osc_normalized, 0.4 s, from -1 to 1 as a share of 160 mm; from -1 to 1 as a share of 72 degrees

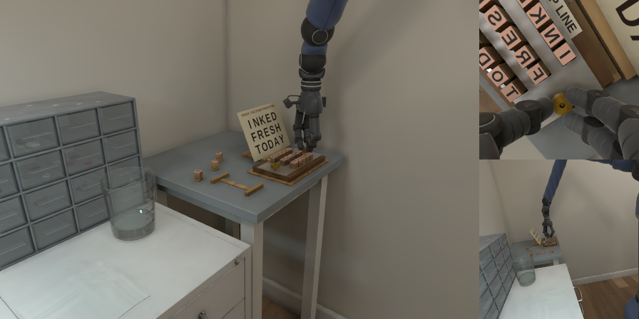R -137 -988 48, 0 0 -100, -16 -99 0, 10, tips 0 -17 176, 15 16 177, -15 16 177. Base. Camera 445 -89 409, -34 -87 -36, -93 37 -1

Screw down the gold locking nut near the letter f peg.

[0.016, -0.004, 0.017, 0.000, -0.006, -0.011, 0.91, 0.000, 0.007, -0.005, 0.000, 0.006, -0.002, 0.000, 0.000, 0.000, 0.000, 0.000, 0.000]
